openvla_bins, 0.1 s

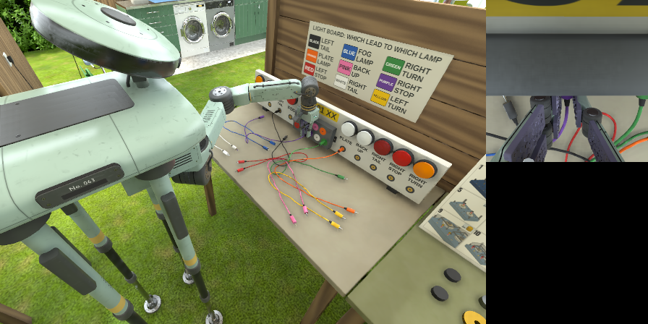R 306 -141 1125, 15 65 74, 58 54 -60, 13. Base. Camera 1559, -1 -73 -68

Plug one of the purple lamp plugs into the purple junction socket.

128 128 128 128 127 129 51 128 128 128
